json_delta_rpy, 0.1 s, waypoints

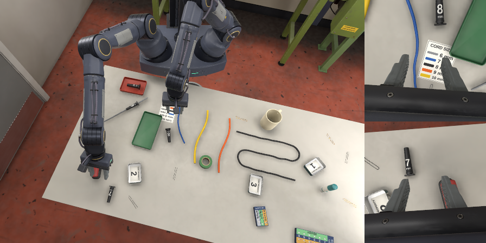R 709 -383 114, 41 -11 -91, -26 -97 0, 50. L 421 -60 118, 5 0 -100, -10 -100 0, 50. Base. Camera 943 -100 1117, -42 7 -90, 5 100 5

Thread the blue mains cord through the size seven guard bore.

{"right": {"position": {"x": 0.0, "y": 0.7, "z": 0.6}, "rotation": {"roll": -0.2, "pitch": -0.3, "yaw": 0.1}}, "left": {"position": {"x": -0.2, "y": 0.2, "z": 0.3}, "rotation": {"roll": 0.0, "pitch": -0.2, "yaw": -0.1}}, "base": {"forward": -0.1, "left": -2.6, "turn_left": 1.5}}
